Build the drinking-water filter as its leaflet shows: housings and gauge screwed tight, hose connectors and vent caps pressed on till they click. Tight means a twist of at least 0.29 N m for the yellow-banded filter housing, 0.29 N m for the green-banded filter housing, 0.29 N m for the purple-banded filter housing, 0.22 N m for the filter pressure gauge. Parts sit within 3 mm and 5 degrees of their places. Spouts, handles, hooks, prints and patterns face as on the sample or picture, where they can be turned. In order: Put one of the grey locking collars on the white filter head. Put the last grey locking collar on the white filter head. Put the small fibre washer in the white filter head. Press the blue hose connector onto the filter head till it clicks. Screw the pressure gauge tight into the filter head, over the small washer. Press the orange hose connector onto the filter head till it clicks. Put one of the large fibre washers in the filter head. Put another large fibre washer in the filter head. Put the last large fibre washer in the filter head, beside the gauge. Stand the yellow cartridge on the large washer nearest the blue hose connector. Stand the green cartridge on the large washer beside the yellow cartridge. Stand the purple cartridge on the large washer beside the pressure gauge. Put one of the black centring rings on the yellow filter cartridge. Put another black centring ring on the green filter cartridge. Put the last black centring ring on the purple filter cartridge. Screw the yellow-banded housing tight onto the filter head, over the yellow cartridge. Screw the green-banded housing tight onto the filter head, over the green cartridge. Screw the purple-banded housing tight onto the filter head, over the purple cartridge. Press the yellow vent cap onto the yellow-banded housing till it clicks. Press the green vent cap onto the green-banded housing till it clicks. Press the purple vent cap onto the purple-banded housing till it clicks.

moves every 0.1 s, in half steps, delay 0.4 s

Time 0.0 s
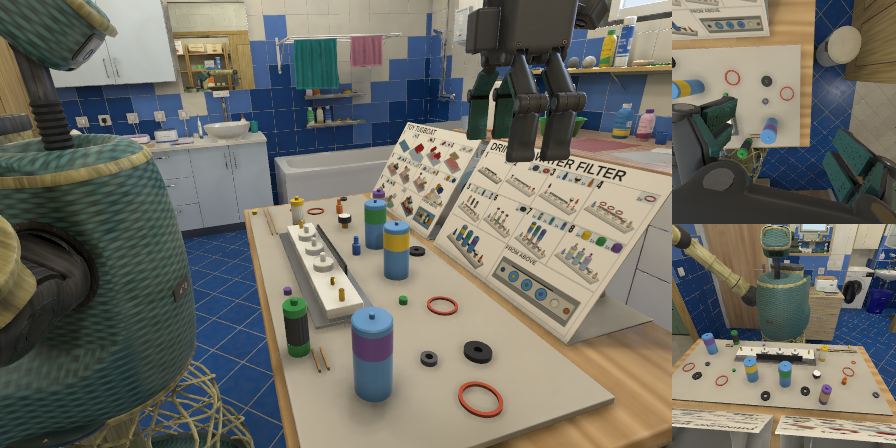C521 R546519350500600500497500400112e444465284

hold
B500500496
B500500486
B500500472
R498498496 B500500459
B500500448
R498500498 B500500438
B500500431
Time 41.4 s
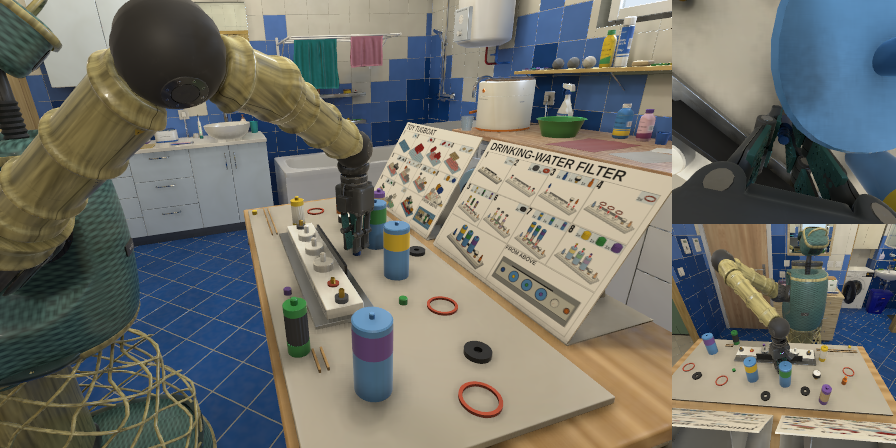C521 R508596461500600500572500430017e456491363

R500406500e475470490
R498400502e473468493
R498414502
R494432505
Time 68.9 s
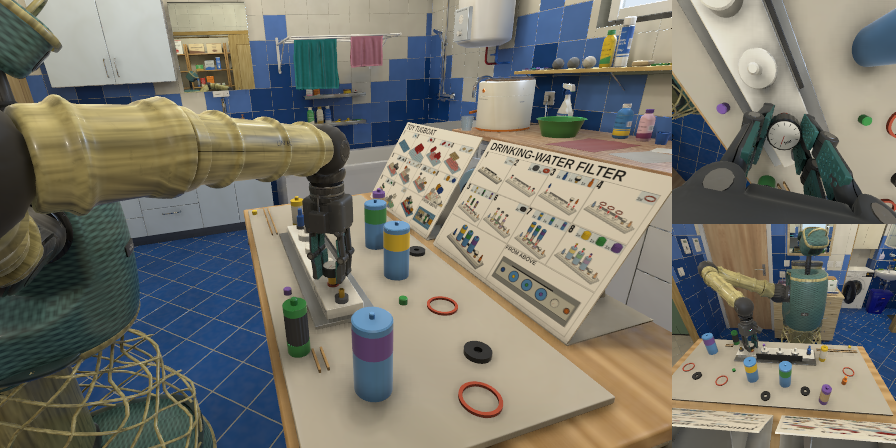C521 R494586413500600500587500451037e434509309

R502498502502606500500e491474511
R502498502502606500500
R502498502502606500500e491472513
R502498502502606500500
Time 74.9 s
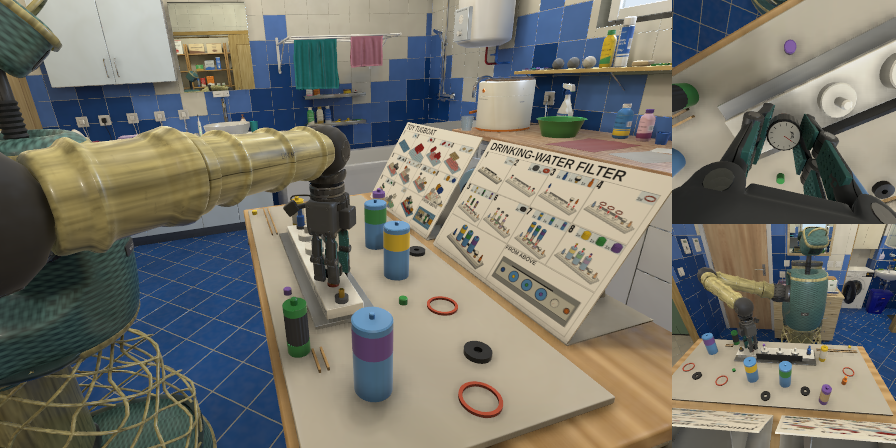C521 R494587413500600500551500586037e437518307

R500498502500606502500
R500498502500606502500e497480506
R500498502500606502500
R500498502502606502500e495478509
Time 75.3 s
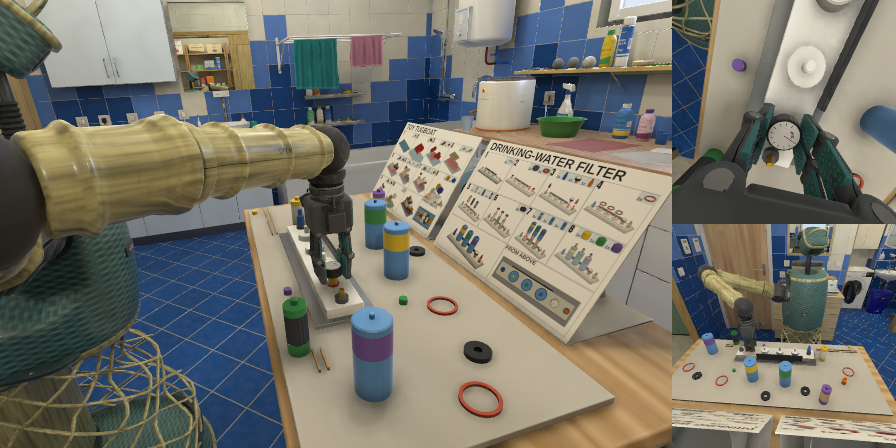C521 R494587413500600500597500524036e435514308

R500498502502604502500
R500498502502606502500e493480507
R500498502502606502500
R500498502502606502500e493476509
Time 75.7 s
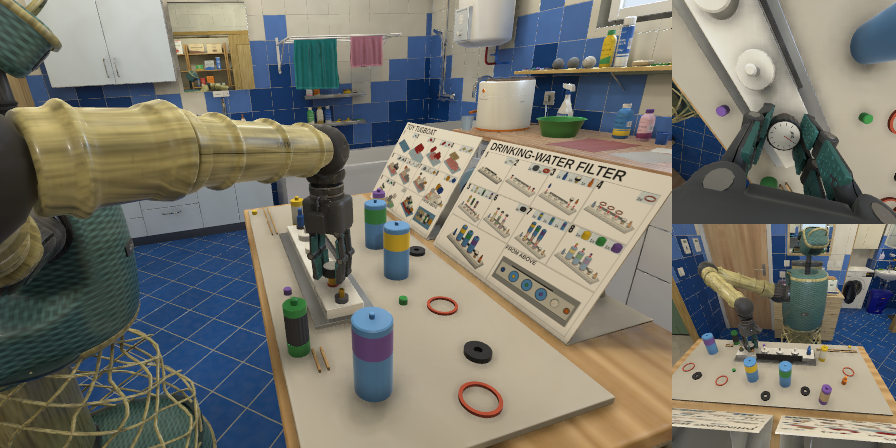C521 R494587413501600500585499448036e434509309

R500498502502606502500
R500498502502606500500e491474511
R500498502502604500500
R500498502502604500500e489470513
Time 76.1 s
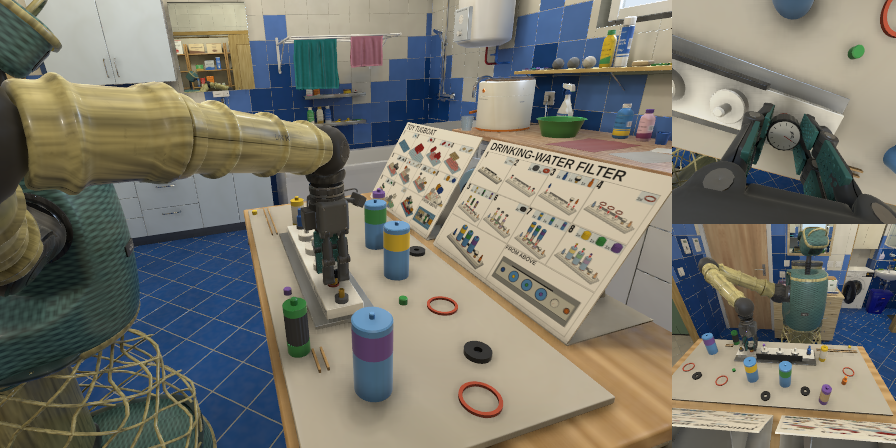C521 R494587413500600499524499403036e433504312

R500498502502606500500
R500498502502602500500e488466517
R500498502500584500500
R500498502500564498500e491478513
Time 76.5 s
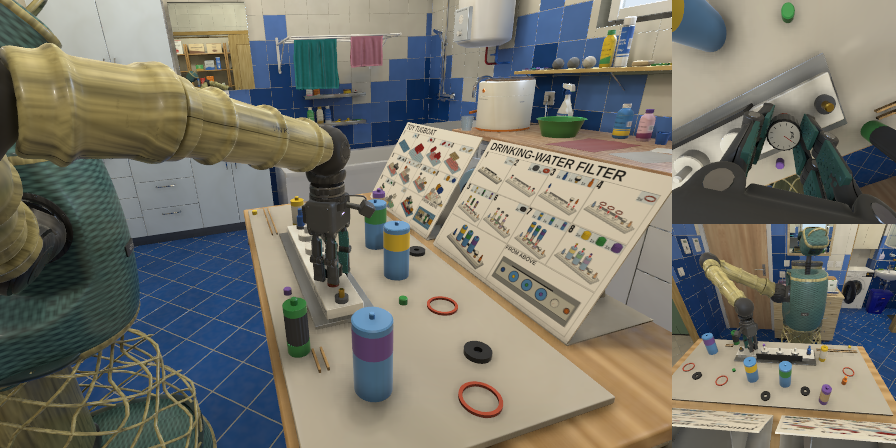C521 R494587413500600499448499415036e431497315

R500498502500544498500
R500498502500528500500
R500498502500520500500
R500498502500518498500
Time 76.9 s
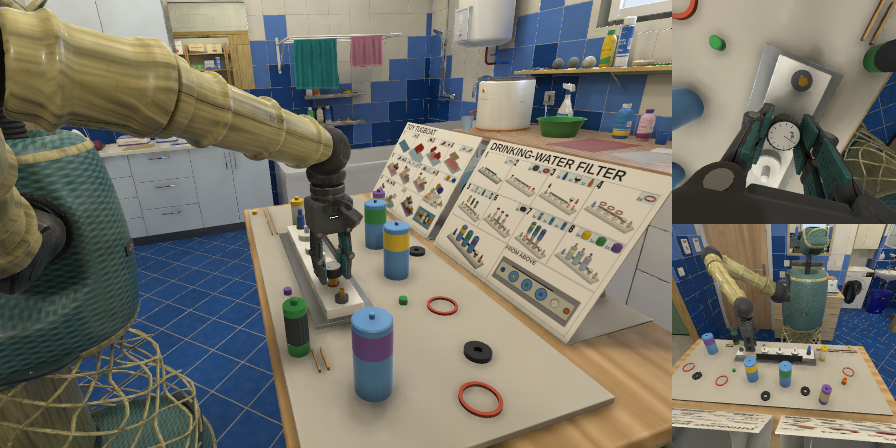C521 R494587413500600500404500471036e429490319

R500498502500516500500
R500498502500516500500
R500498502500516500500e498496500
R500498502500516500500
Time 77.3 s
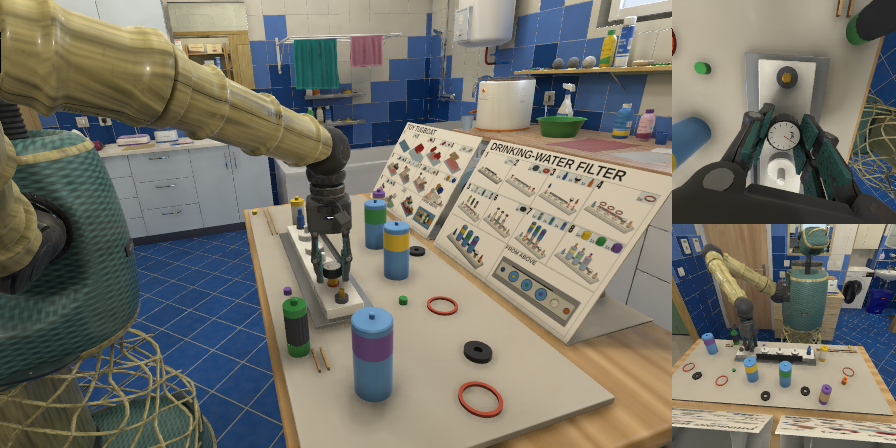C521 R494587413500600500400500496036e428487321

R500498502500514500500
R500500500500496500500
hold
hold
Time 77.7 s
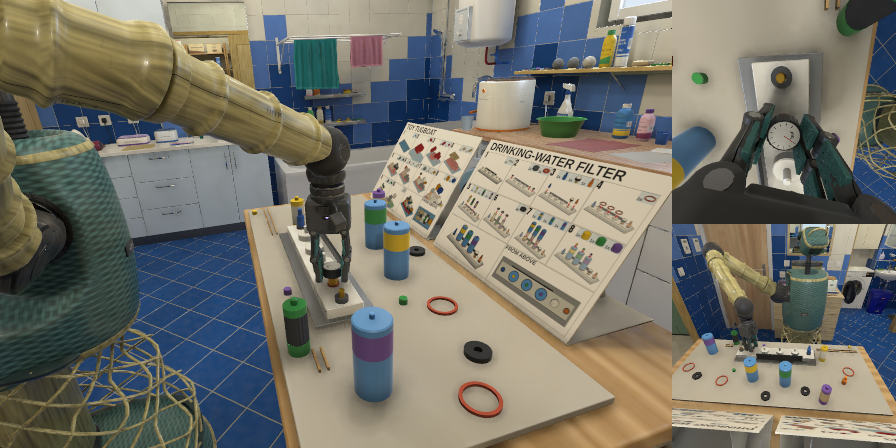C521 R494587413500600500400500507036e428485322

hold
hold
R500500502500502500500
R500500502500506500500
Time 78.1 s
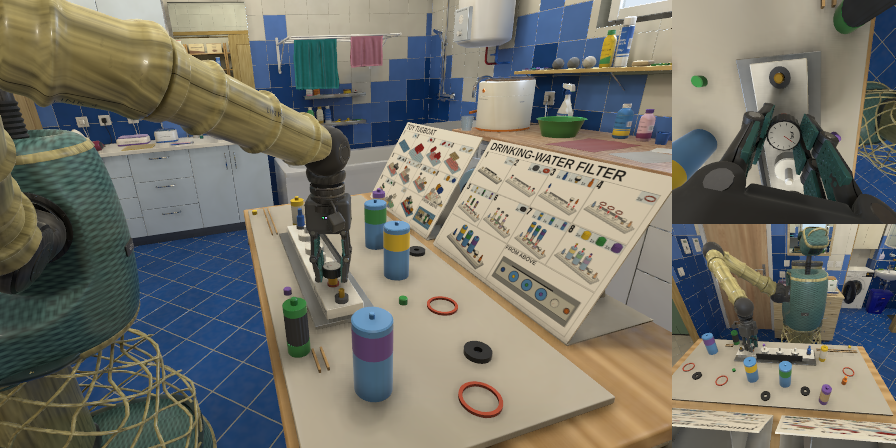C521 R494587413500600500400500509036e427485322

R500500502500510500500
R500500500500510500500
hold
hold
hold
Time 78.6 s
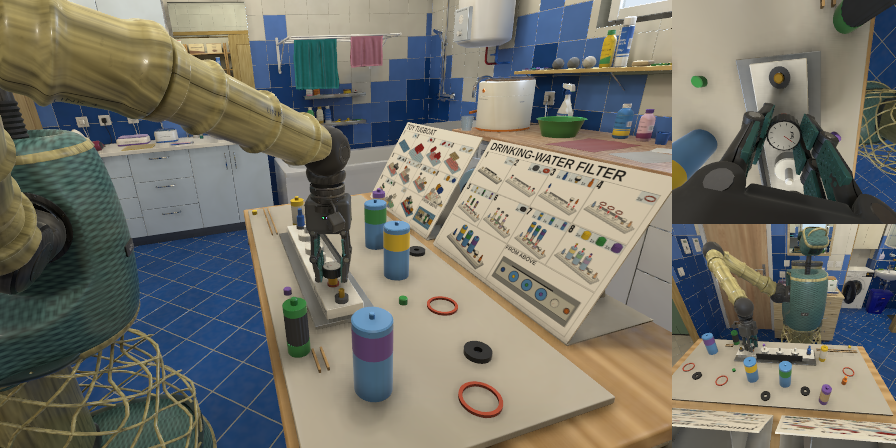C521 R494587413500600500401500510036e427485322

R500500502500504500514
hold
hold
R498498500
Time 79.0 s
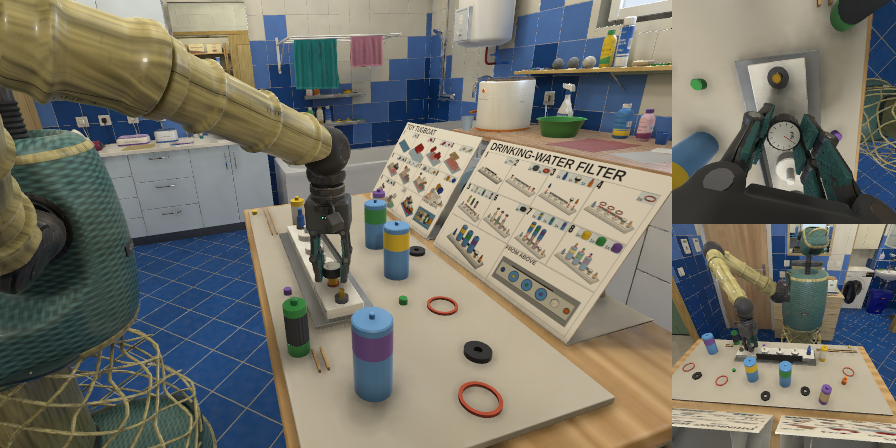C521 R494587413500600500401500512036e427484323

hold
hold
hold
R500486502e498502496
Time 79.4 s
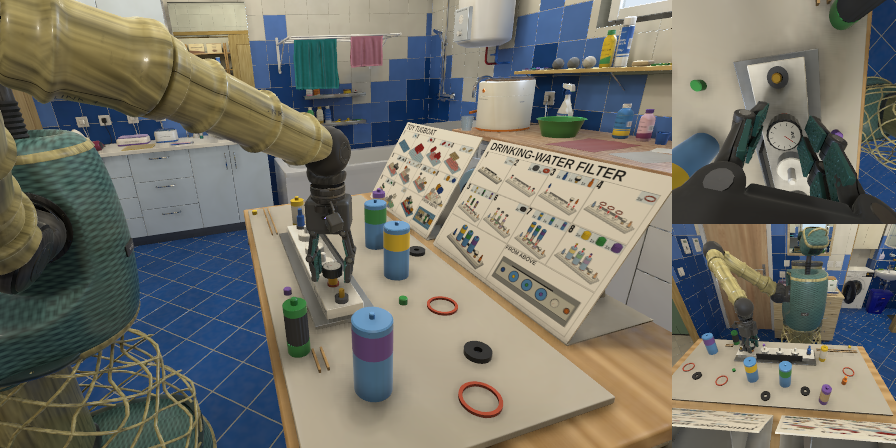C521 R494587413500600500401500514051e427484323

R500472502e491498495
R499456508e488488501
R500448518500498500500e491482511
R500460542500492500500e507480529
R501480568500488500500e525480550
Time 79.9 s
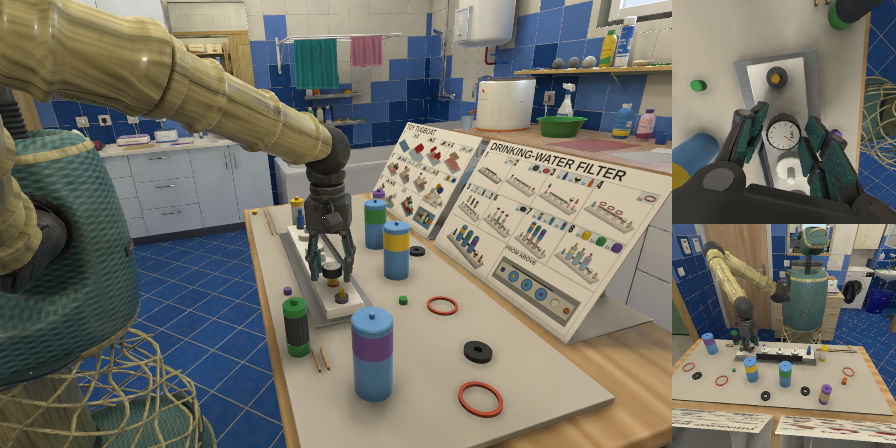C521 R494586413500600500401500514051e427484322

R504492596498482500500e542480574
R504496616500478500500e551482589
R503500626500476500500e554486597
R505502626500474498500e552492599
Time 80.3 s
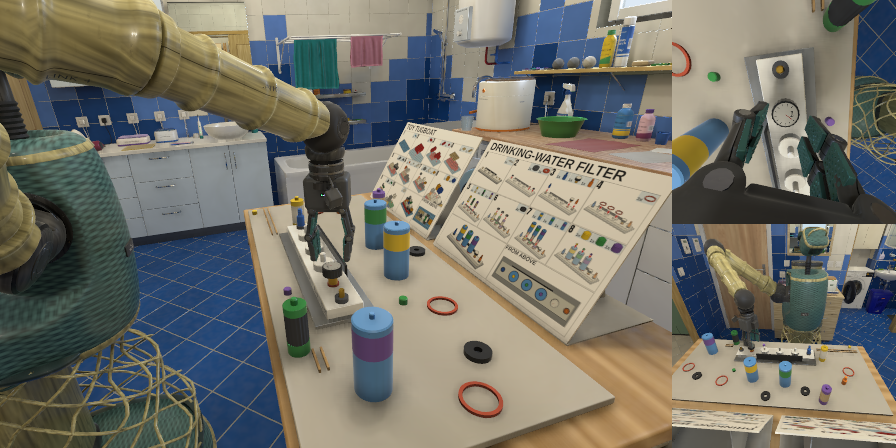C521 R494576417500600500401500511051e426481325

R505504626502472500500e548498600
R503504628502472500500e546502600
R503504628502472500500e544506602
R503504626502474500500e540510601
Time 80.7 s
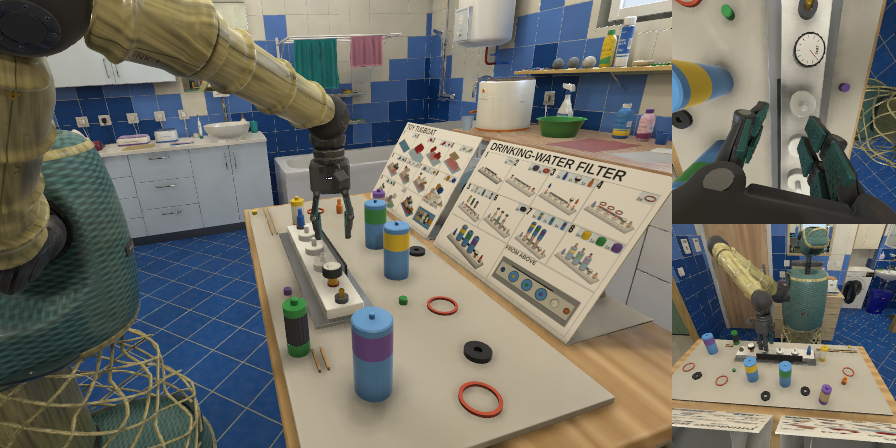C521 R495575441500600499400500496051e436477344

R505502626502474498500e536514603
R505502626502474498500e534518603
R505504628502472500500e531522605
R505504626502472500500e527526606
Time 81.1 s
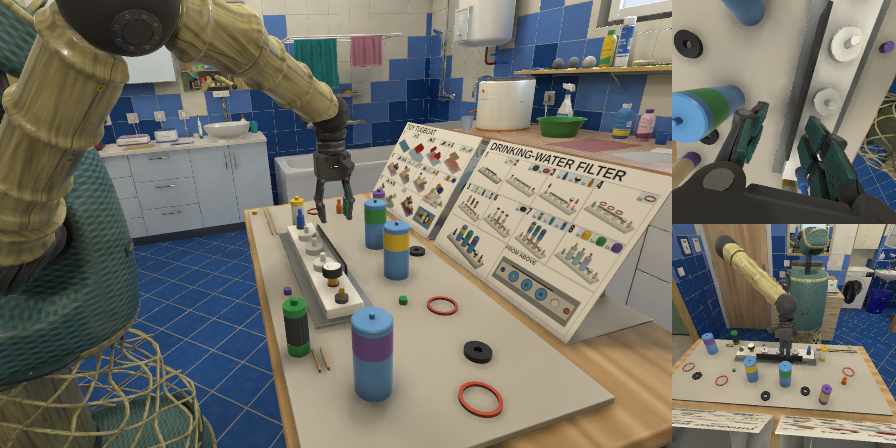C521 R495577468499600499403499476051e446477366

R505504628502474498500e523530608
R505504626500474498500e519534607
R504506618500476498500e514536603
R503512608502478500500e509536594
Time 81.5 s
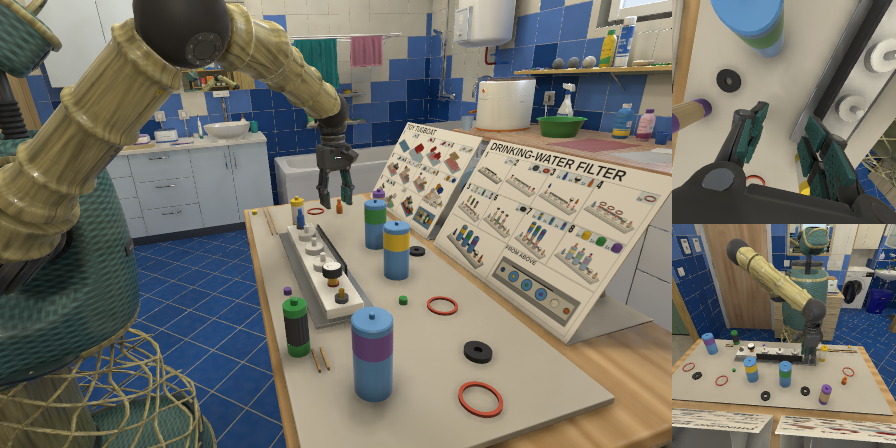C521 R496577495499600499410499457051e453480389

R503516586502484500500e506534576
R503520566502490498500e504530560
R504520540502494498500
R502516520
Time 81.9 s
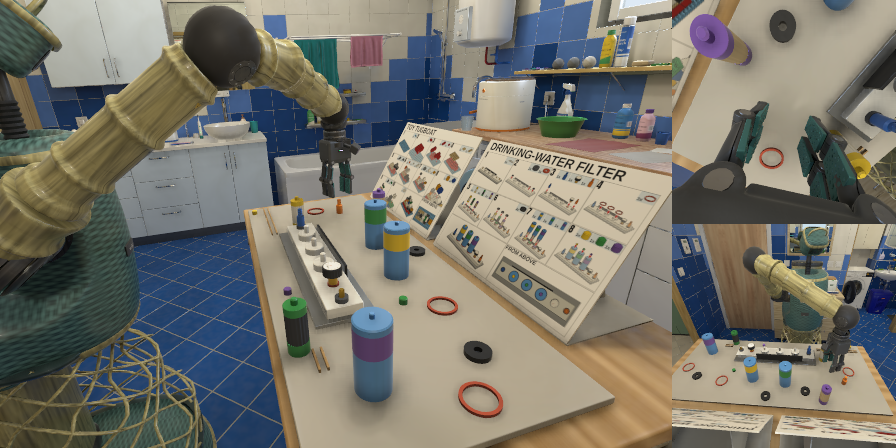C521 R496578522500600499420499440051e457488413

R503508506
hold
R500500500
hold
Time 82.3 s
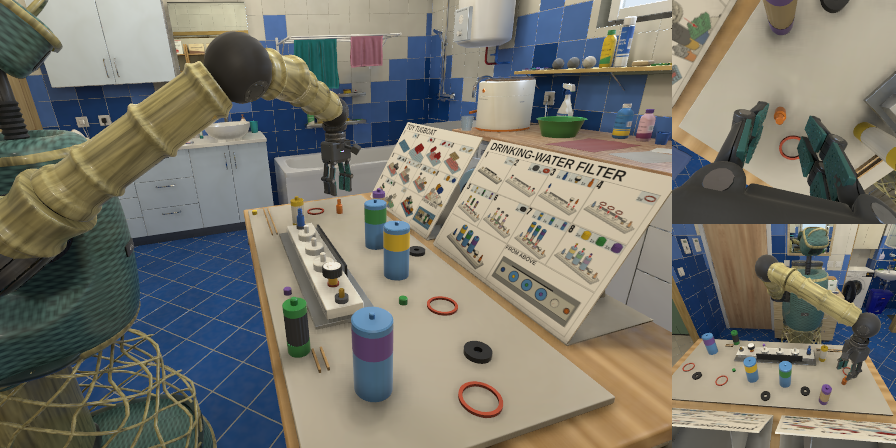C521 R496583537500600499426499433051e458494427

R500502500500500500488
R500516500
R498532502
R498550502
R498558500e515526507
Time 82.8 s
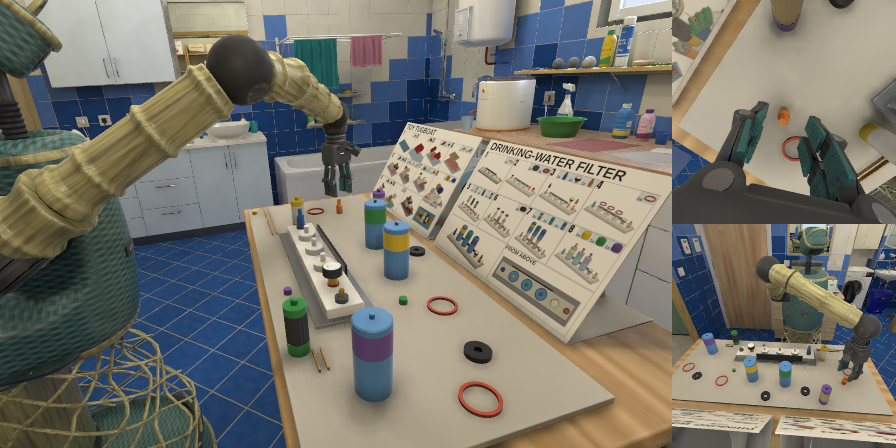C521 R497584538500600500426500433051e459495428

R500546500
R500528500
R498512500
hold
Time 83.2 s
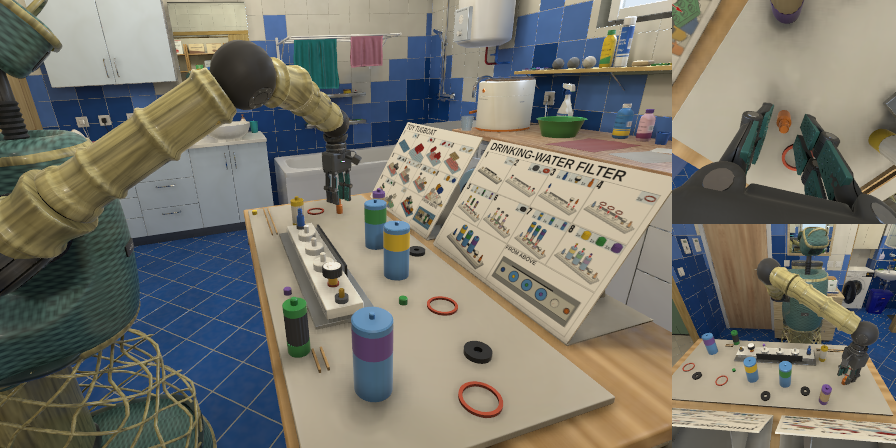C521 R496592538500600500426500433039e459497429

hold
hold
R500498500500500500471
hold
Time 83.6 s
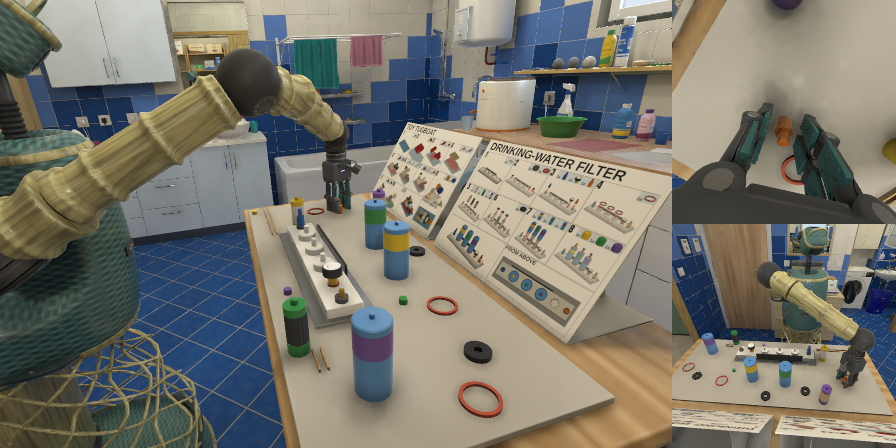C521 R496597538500600500426500433039e461500430

hold
hold
hold
hold
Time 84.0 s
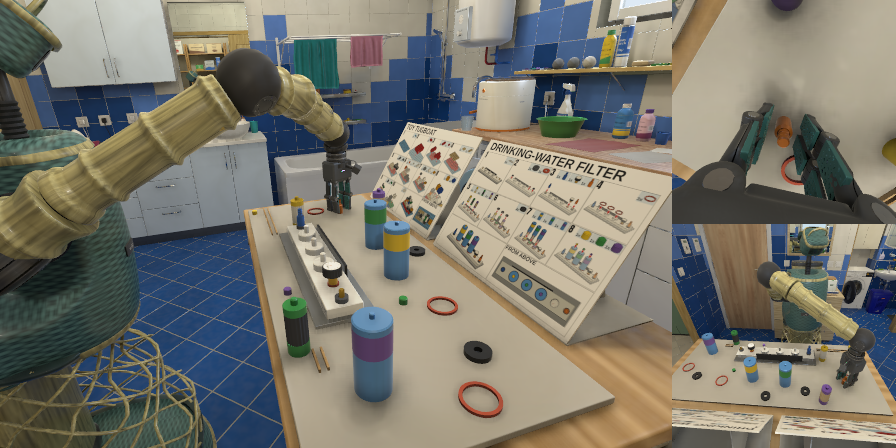C521 R497597538500600500426500433032e461500429

R500488500
R500474496
R500464480
R500462458e497476454
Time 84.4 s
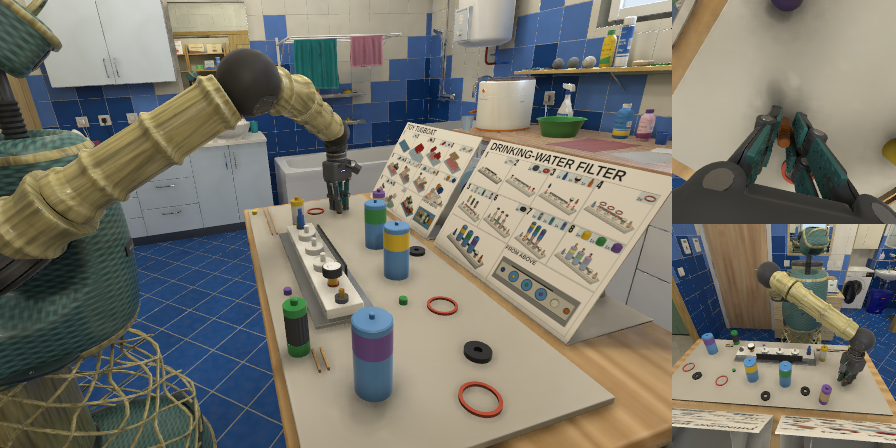C521 R497597538500600500426500433017e461500429

R501468426e501472426
R502476399e501470405
R503478385e497468394
R504482377e495472388
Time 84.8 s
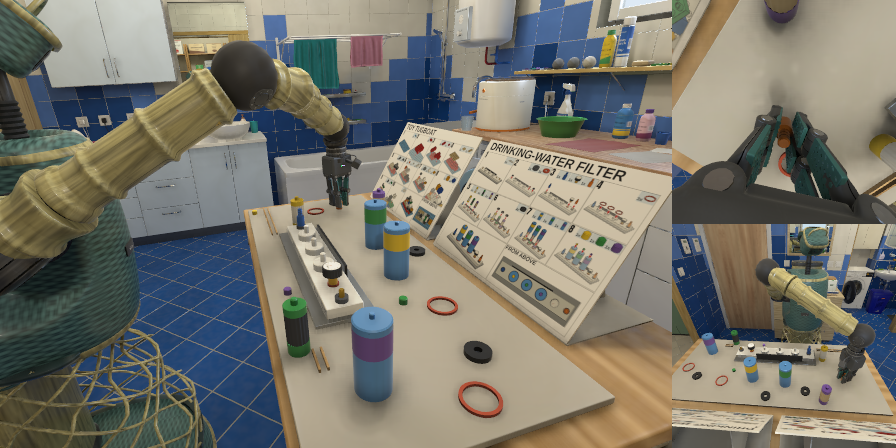C521 R497592535500600500426500433017e460497427

R504482375e490478384
R501484373e486482385
R502484375e483486387
R504482375e479490386
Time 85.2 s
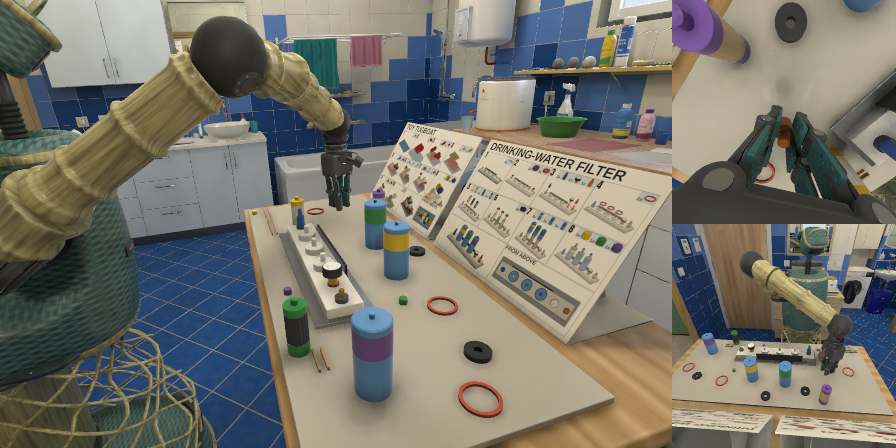C521 R497586514501600500426501433017e460491408

R504484375e473494388
R503484373e469498387
R504484375e467502389
R504482375e463506389
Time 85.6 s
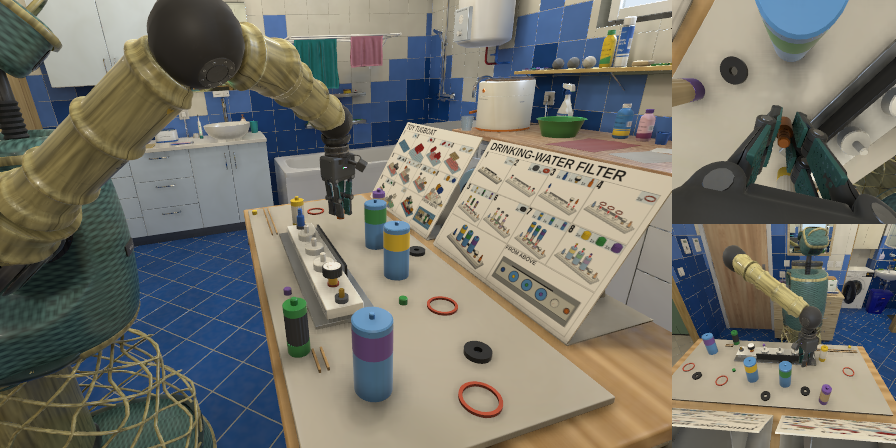C521 R498583487501600501426501433017e457486383

R502482375e459512392
R504484375e455518394
R504484375e451520396
R504484375e450524400
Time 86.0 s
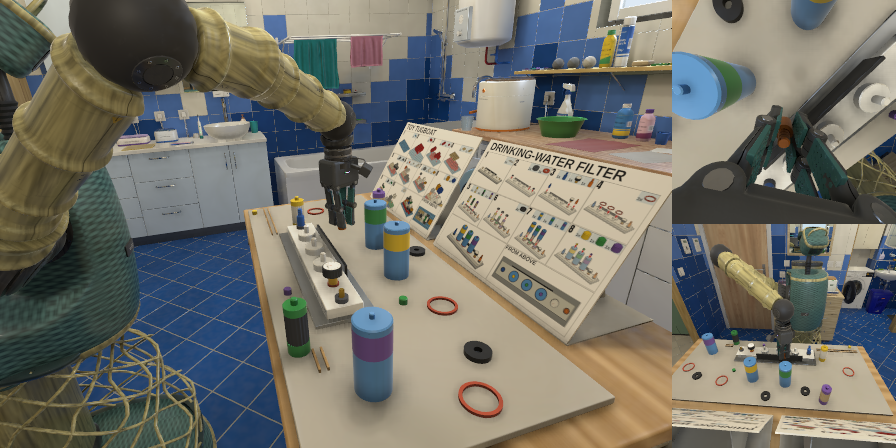C521 R499579460500600501426501433017e451486358

R503484373e448530401
R504488375e448536407
R504496381e451542414
R503506393e456544426
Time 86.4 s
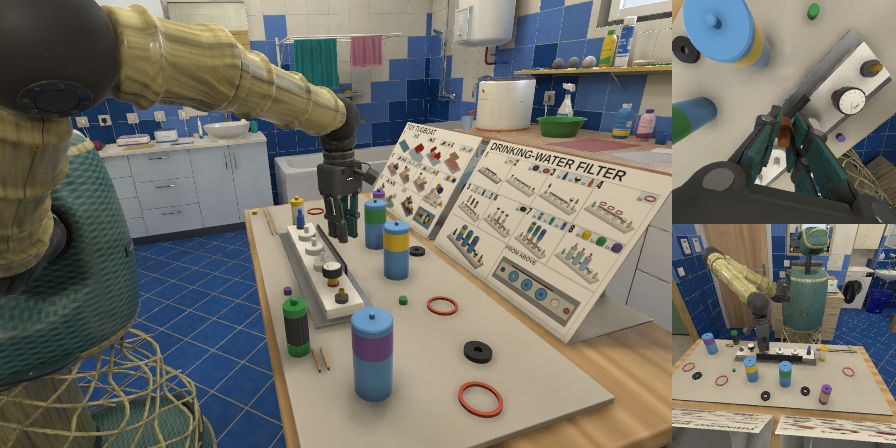C521 R500576433500600501426501433017e441490334

R504520415
R502528441
R501528466
R500520484
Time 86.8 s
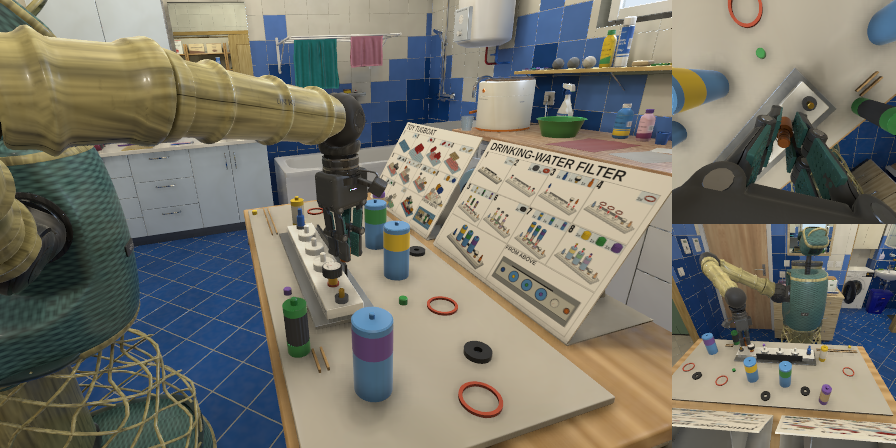C521 R501574407500600501426501433017e430498313

R501510494
hold
hold
hold
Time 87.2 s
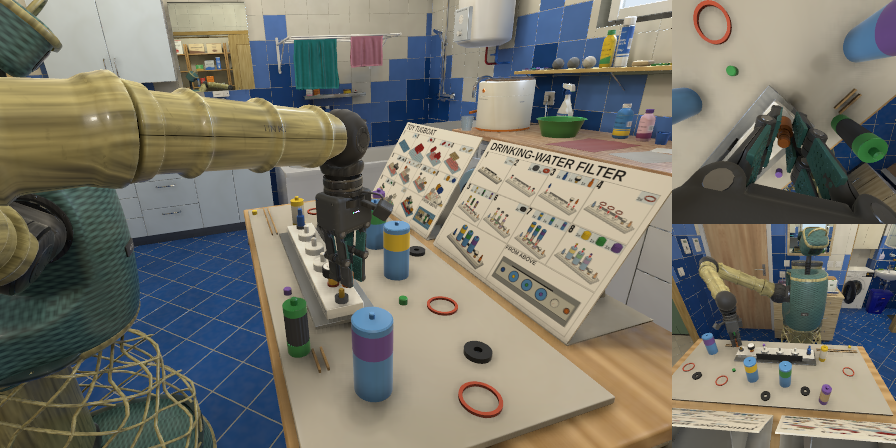C521 R501580395500600500426500433017e425505304

hold
R491500511
R484502518
R484510520e504502502
R489516515
R495520507
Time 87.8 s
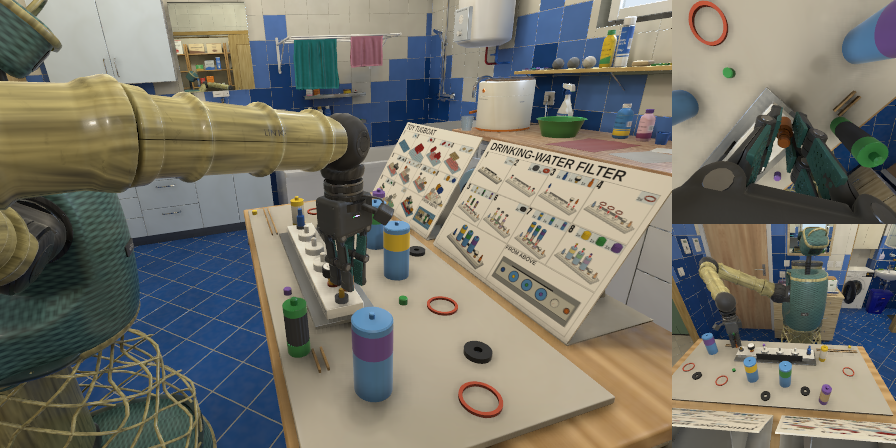C521 R502580395500600500426500433017e425505303

R498518502
R498512500
hold
hold
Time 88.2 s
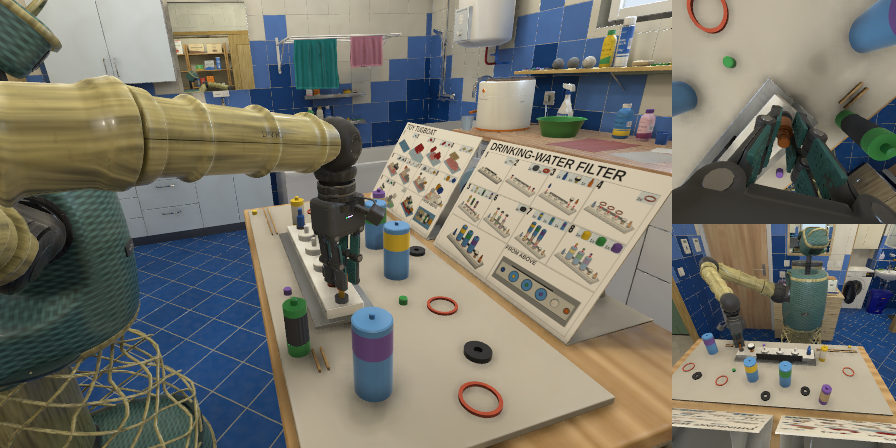C521 R499582398500600500426500433017e425505304

R500510500
R500518500
R500522500
R500528500
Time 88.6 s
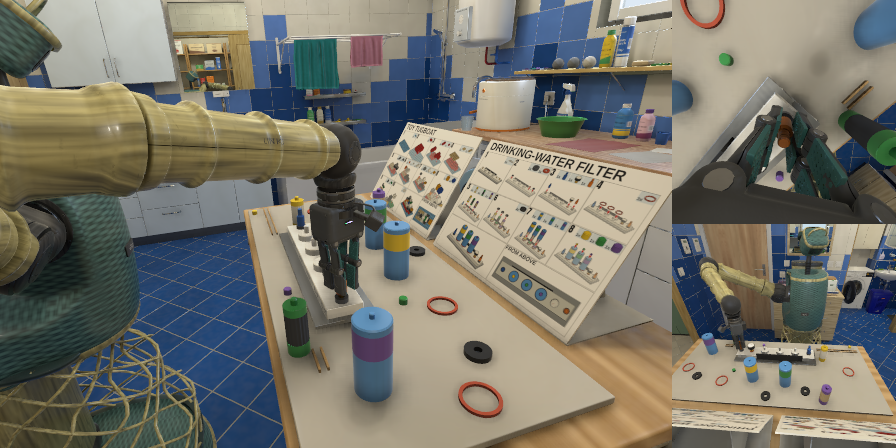C521 R498584398500600500426500433017e426505304

R500534500
R500532500
R500534500
hold
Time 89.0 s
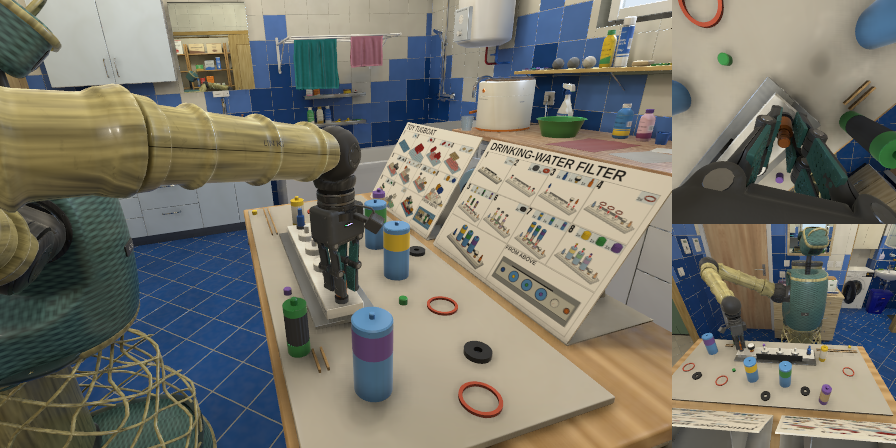C521 R498586398501600500426500433017e426505304

hold
R500524500e506514495
R500514500
R500506500
R500500500
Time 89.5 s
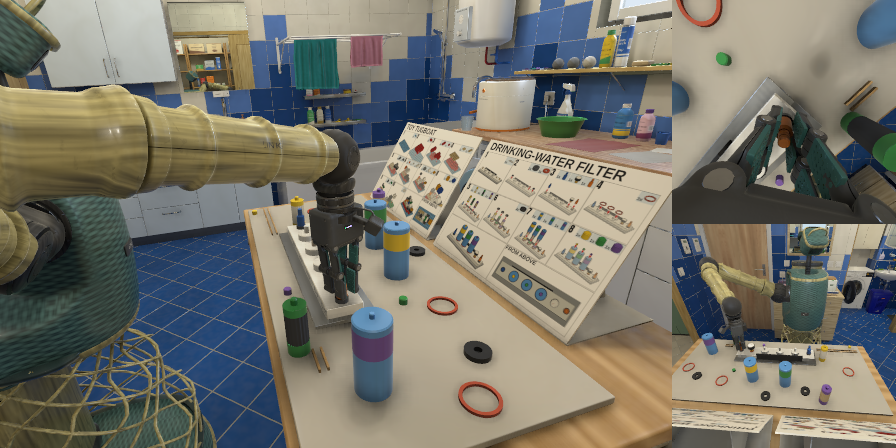C521 R498587398501600500426501433017e426505304

R500498500
hold
hold
R500498502500500500540
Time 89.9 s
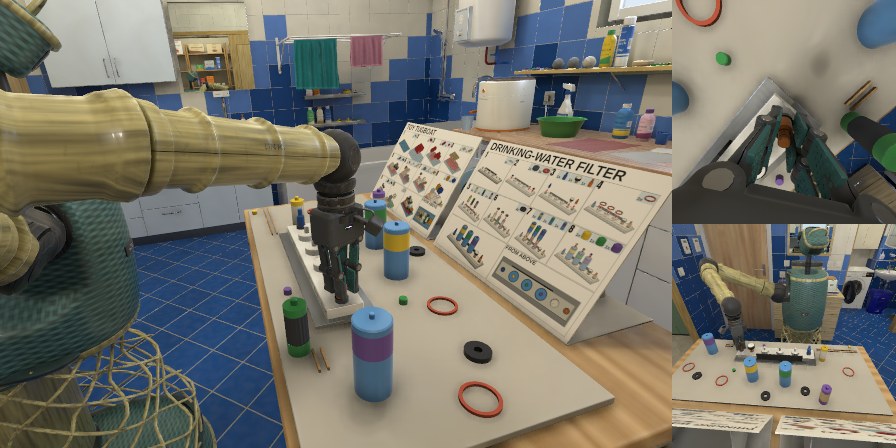C521 R498587398501600500426500433017e426506304

R500498502500500500540
R500498502500500500540
R500498500500500500540
R500500500500500500522
hold
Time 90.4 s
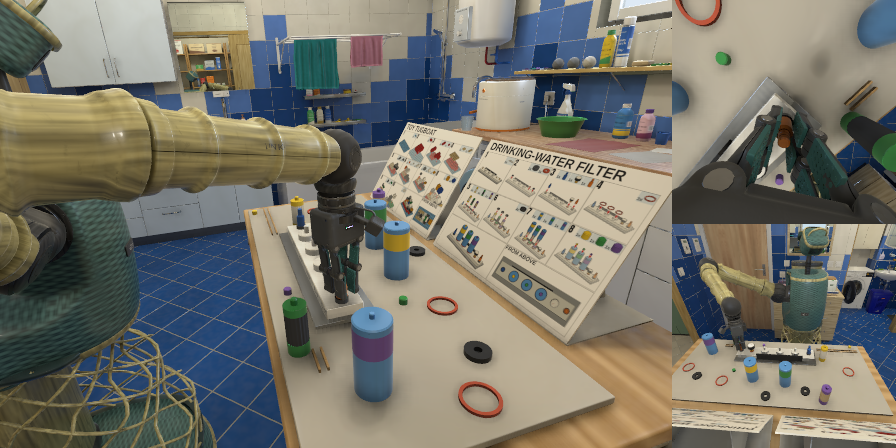C521 R499586398500600500426500433020e426506304

hold
hold
hold
hold
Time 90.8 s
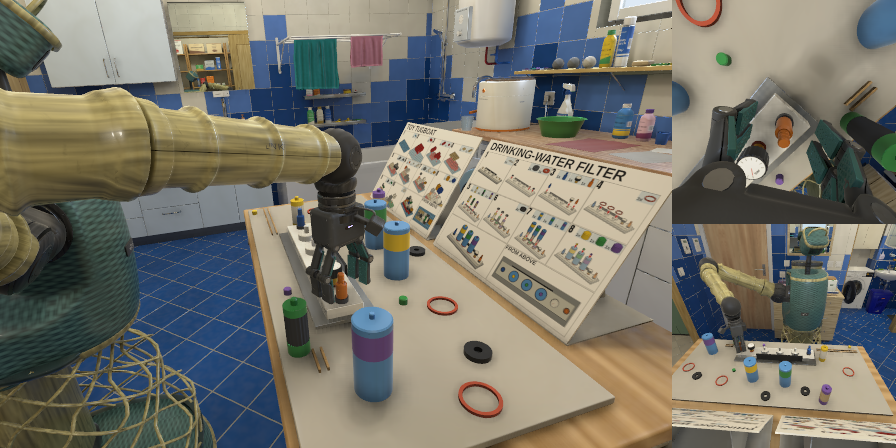C521 R499586398500600500426500433075e426506304

R498486502
R500468502
R508442501e494486505
R518428502e497482510
R534438503
R551460505
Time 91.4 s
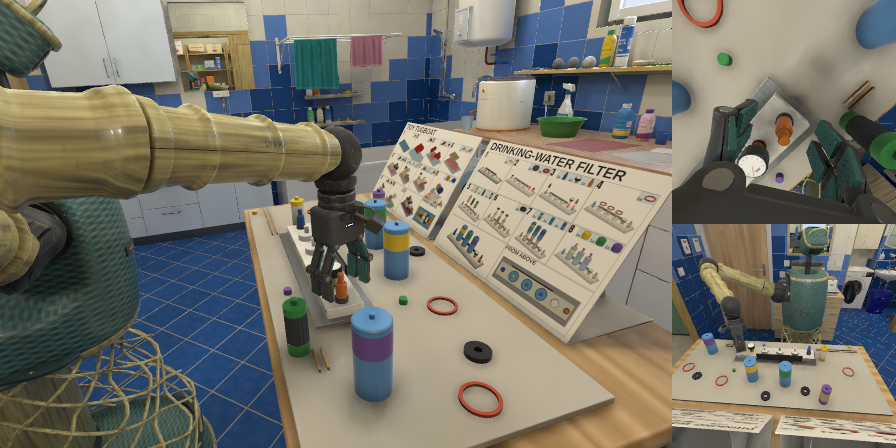C521 R499584398500600500426500433076e426505304

R575496505e538488540
R593528507e553500549
R605554506e564512556
R607566505e566520558
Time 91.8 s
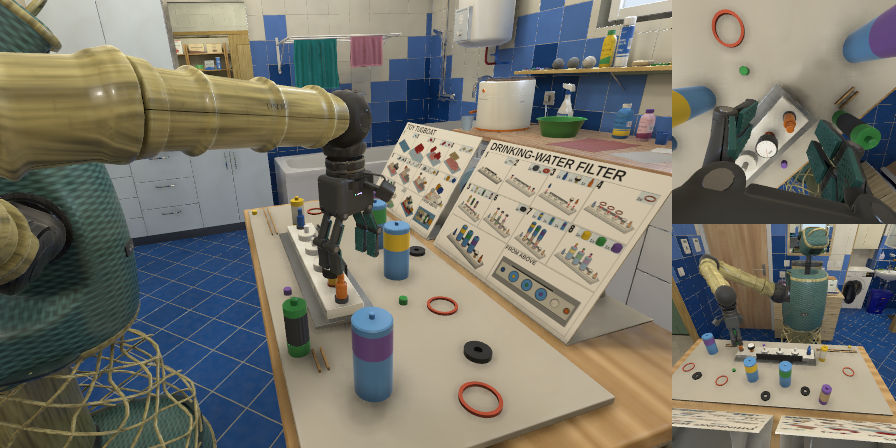C521 R504571399500600500426500433076e426502306

R603568506e566524558
R593566507e559528552
R575558505e549528543
R557548502e535522533
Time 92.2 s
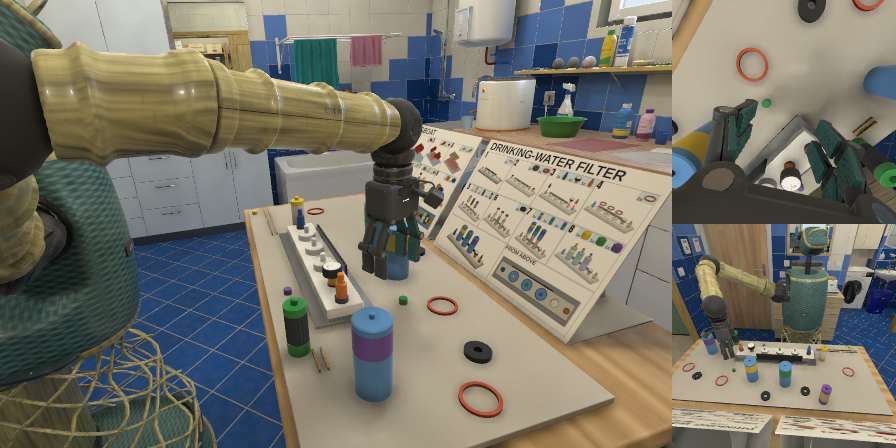C521 R525578400499600500426499433076e436501317

R536532502e524516522
R518522502e513510511
Re504506502
R500502500
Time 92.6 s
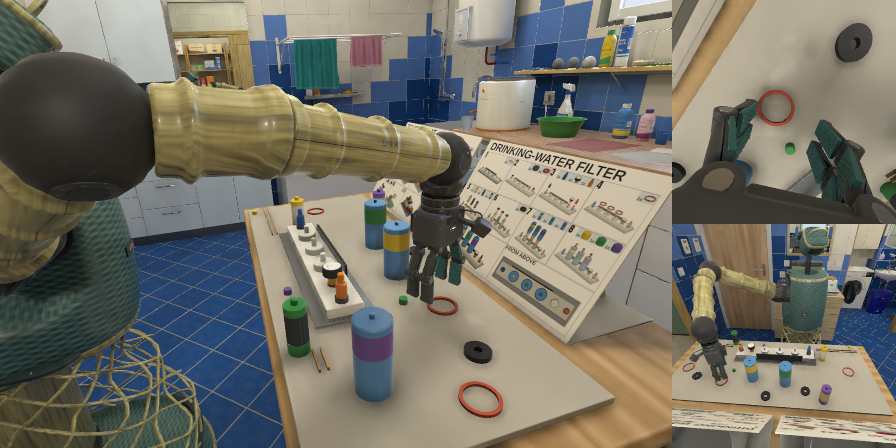C521 R543592401499600500426499433076e449506328

hold
hold
R496508504
R494518505
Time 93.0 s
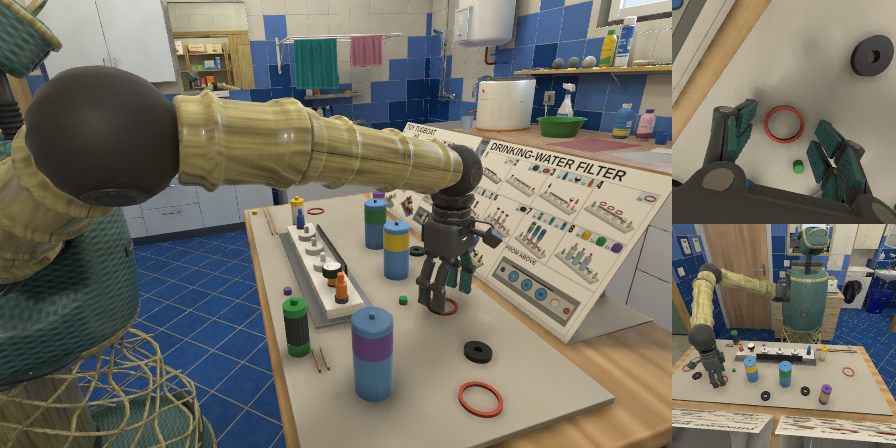C521 R547596401500600500426500433076e452509332

R494520503
R496516500
R498508500
R500502502
hold
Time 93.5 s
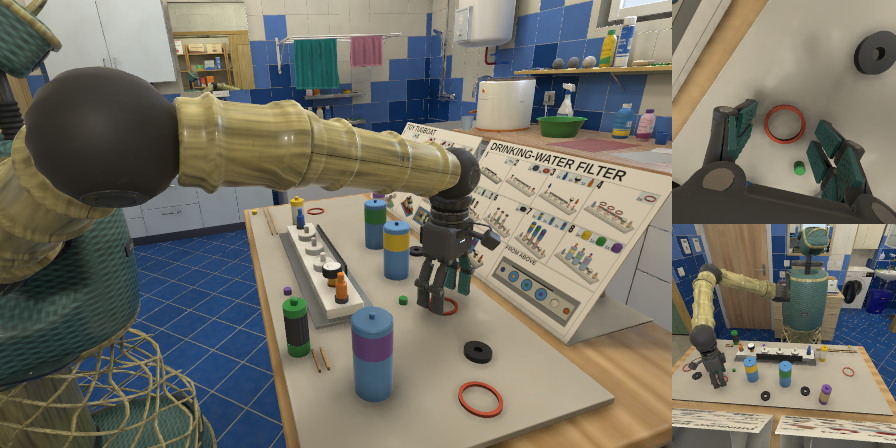C521 R546597402500600500426500433076e453509332

hold
R500498500500500500476
hold
hold
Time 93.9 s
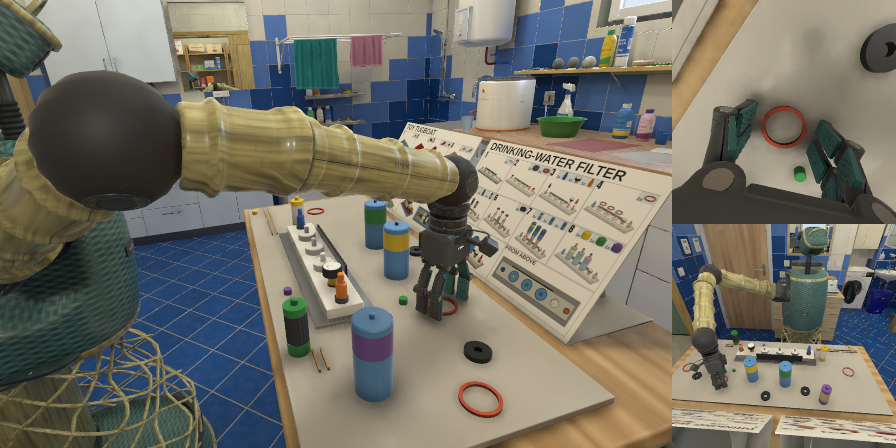C521 R546600402500600500426500433076e453510332

hold
hold
hold
R498486502
R498468502
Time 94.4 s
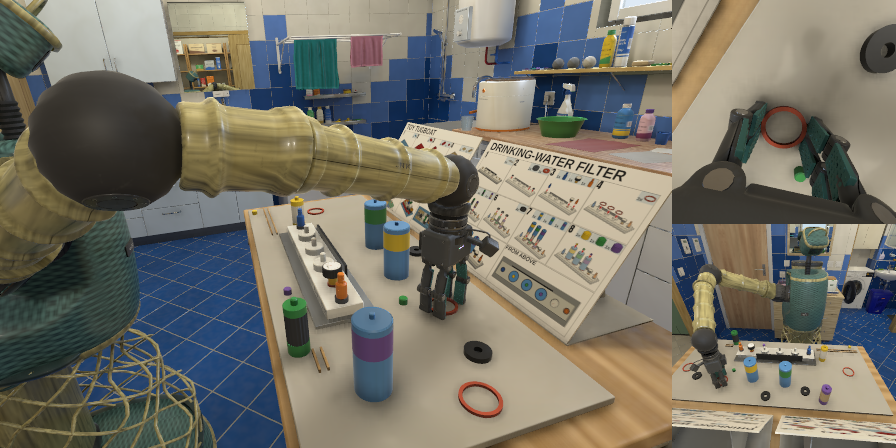C521 R546600402500600500426500433055e453510332

R498440502500496500500e490484497
R498416500498492500500e488480497
R500398500498486500500e484472502
R498392504500480500500e484468504
R489402511500474500500e484470504
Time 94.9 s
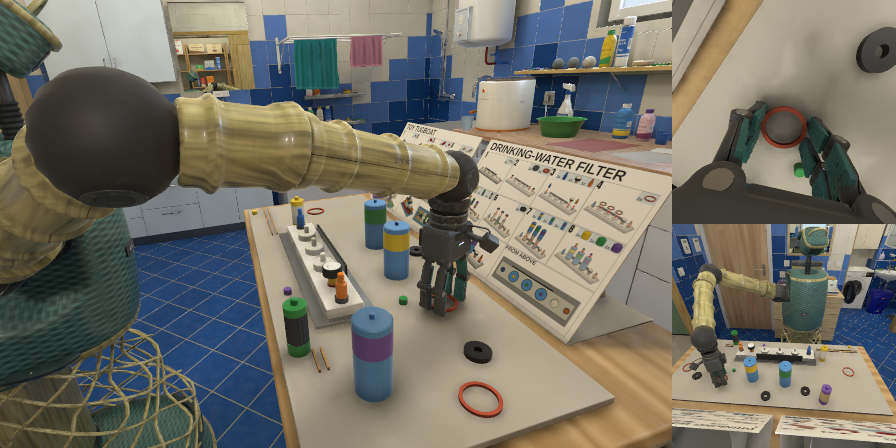C521 R546597402500600500426500433055e452508332

R476422522500470500500e486474503
R454450547500466500500e488478503
R433468571500466500500e488478503
R418484587498468500500e491480507
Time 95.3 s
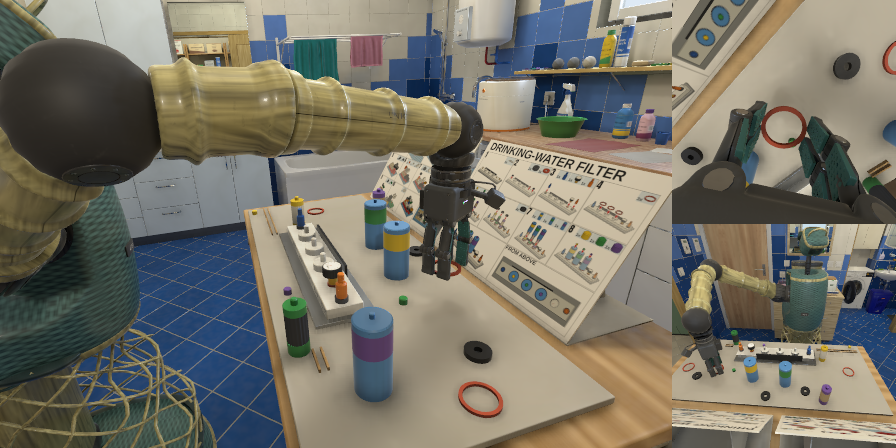C521 R546576402500600500433500426055e449503331

R411496591500468502500e495482511
R409504592500466502500e497484512
R410506589500466502500e502486516
R411506591502468502500e504486522
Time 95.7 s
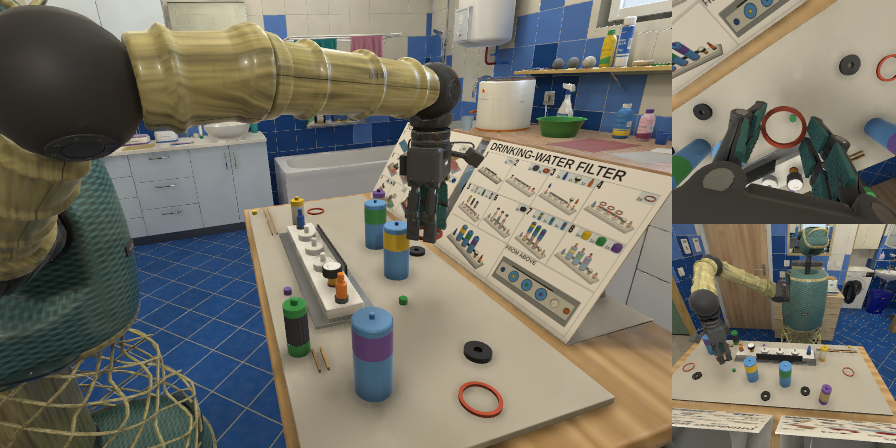C521 R537564411501600500453500412055e446498332

R411506593502468502500e507484529
R409506594500466502500e510484535
R409506592500466502500e510484541
R411508591502466502500e513484545
